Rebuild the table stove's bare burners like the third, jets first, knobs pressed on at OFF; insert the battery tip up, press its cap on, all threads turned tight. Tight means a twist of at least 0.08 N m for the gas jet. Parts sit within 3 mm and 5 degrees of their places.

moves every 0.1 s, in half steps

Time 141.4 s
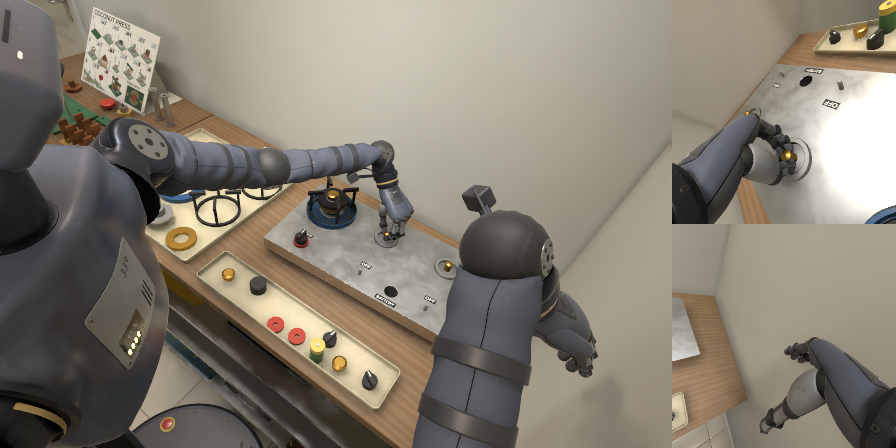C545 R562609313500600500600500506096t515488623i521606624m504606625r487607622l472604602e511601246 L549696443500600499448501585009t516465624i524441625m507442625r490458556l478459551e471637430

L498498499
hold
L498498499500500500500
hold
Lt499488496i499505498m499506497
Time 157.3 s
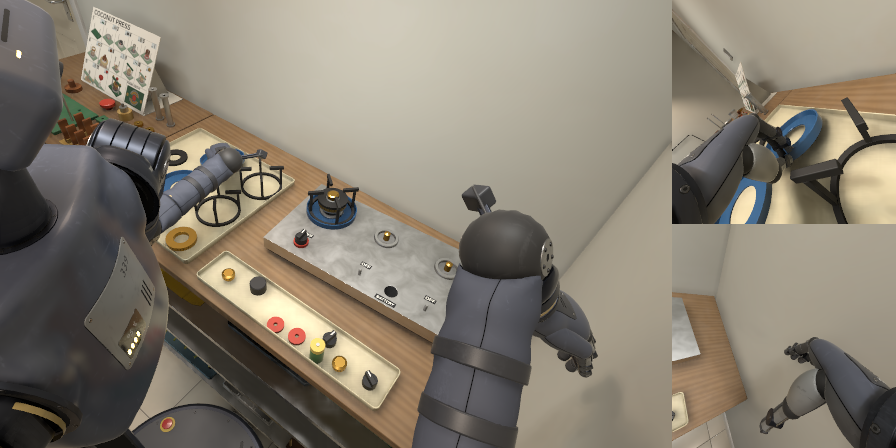C545 R562609313500600500600500506096t515488623i521606624m504606625r487607622l472604602e511600246 L422703514484592535539539416000t514458622i524446625m507444626r490459557l478458551e398669406

L505436494524502511500e487500487
L508424493515504507500t507463476m497524483r500499499e481494498
L515416487508510503500e479490501
L527416478502516501500e474488500
L540422468500522500500e473488499
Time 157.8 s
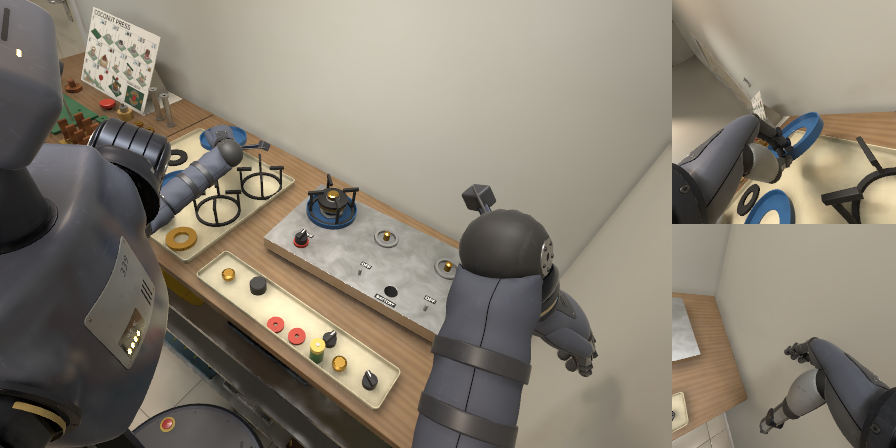C545 R562609313500600500600500506096t515488623i521606624m504606625r487607622l472604602e511600246 L426682512482586548530552420000t514457622i524445625m507444626r490457556l478458551e393667405

L552432459500526500500e476490499
L558444454500528500500e480492497
L564452453500528500500t508464477i494524487m498525483e484492498
L566460450500528500500e488494499
L569466447502528501500e490494500
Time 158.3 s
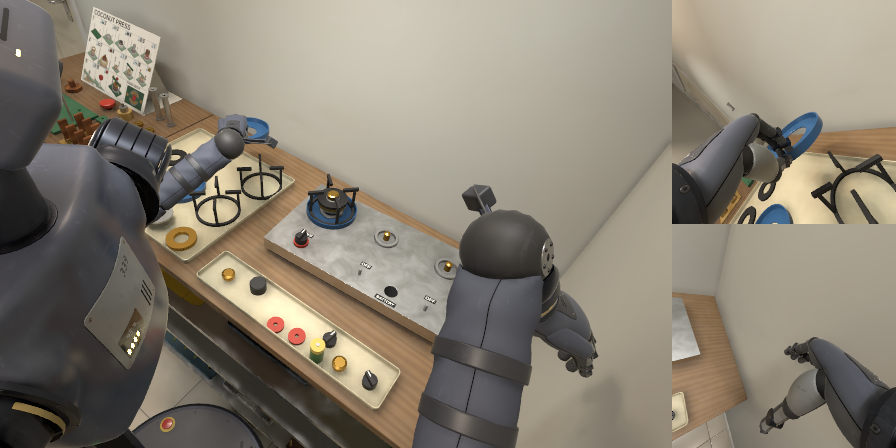C545 R562609313500600500600500506096t515488623i521606624m504606625r487607622l472604602e511600246 L443667499495586551508551415000t515457622i524445625m506444626r490457556l478458551e388665404

L570472445501530498500e492496501
L573478445501530498500e496498505
L573482445500528500500e500498507
L573486445500528500500e504498508
L574490446500530500500t507464478m498525482e507500508
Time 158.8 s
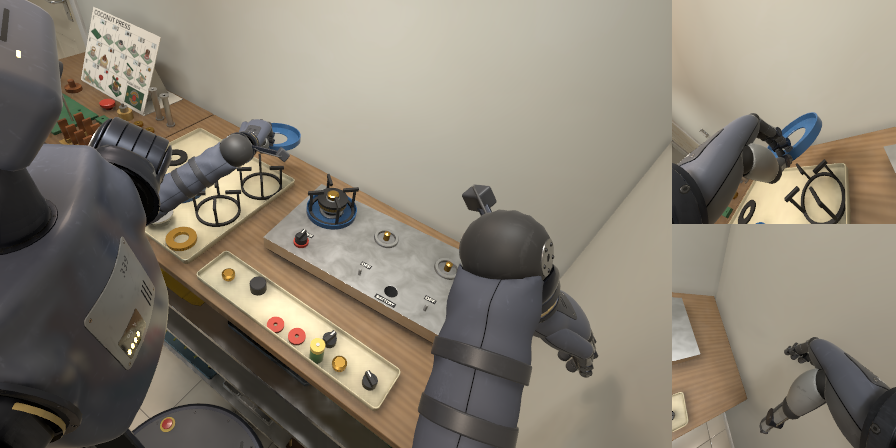C545 R562609313500600500600500506096t515488623i521606624m504606625r487607622l472604602e511600246 L463661484509586551485552416000t515457622i524445625m506444626r490457556l478458551e388664406

L574494446500530500500e509500512
L573496445501528498500e510500513
L574498443500528497500
L573502445498528499500
L573506445500530500500
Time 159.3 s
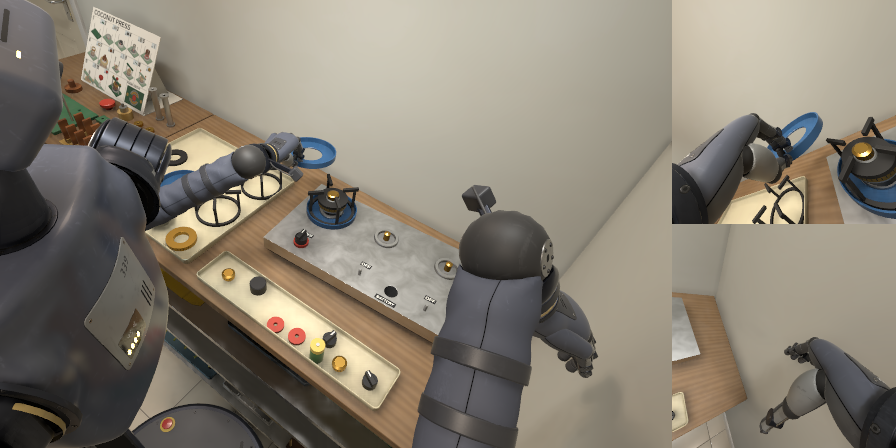C545 R562609313500600500600500506096t515488623i521606624m504606625r487607622l472604602e511601246 L484661468523586546463551423000t515457622i524445625m507444625r490457556l478458551e392665409

L574508446501530498500e519500517
L574512446501528498500m497526481e522500517
L573514445500528500500
L571520447500530500500
L570522448500530497500
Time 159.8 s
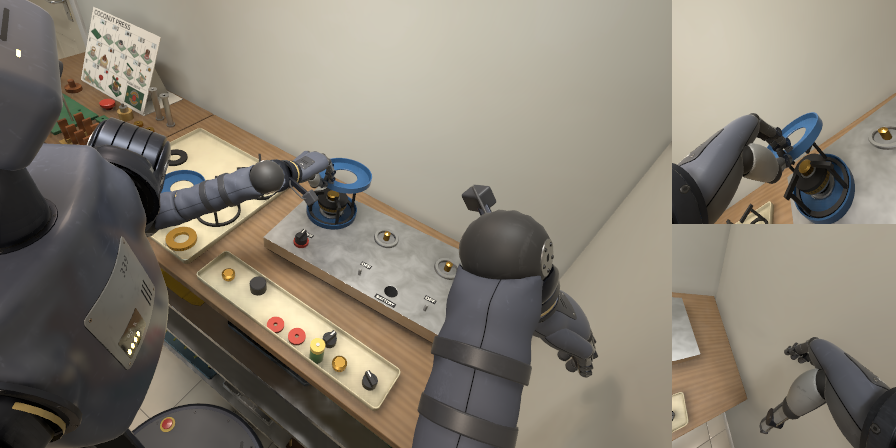C545 R562609313500600500600500506096t515488623i521606624m504606625r487607622l472604602e511600246 L505665453534586539443552436000t515457622i524445625m507445625r490457556l478458551e399665414

L570526448498528499500t508465479
L567534448500528500500
L566540450501528498500e525500514
L561546456500528497500e522498514
L554554463498526499500
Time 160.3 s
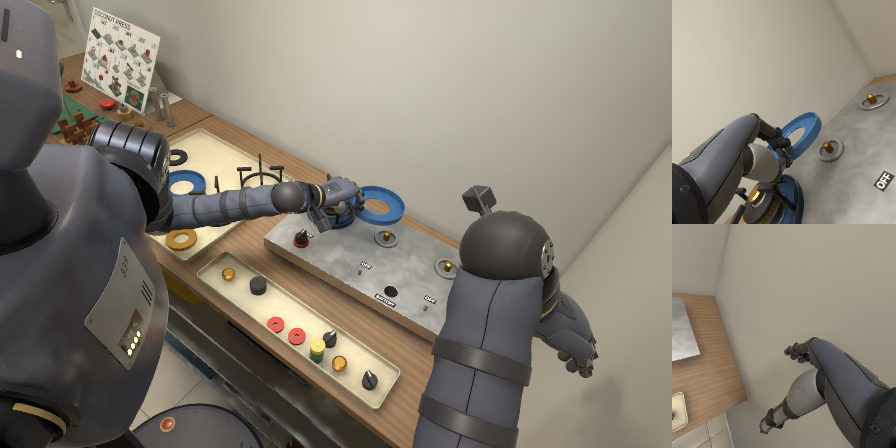C545 R562609313500600500600500506096t515488623i521606624m504606625r487607622l472604602e511600246 L524675439543586528428552454000t515458622i524445625m507445625r490457556l478458551e407666417

L538558471500520500500
L522554481
L509544492500504497500
L502532497t507465479m497526480
L500518500
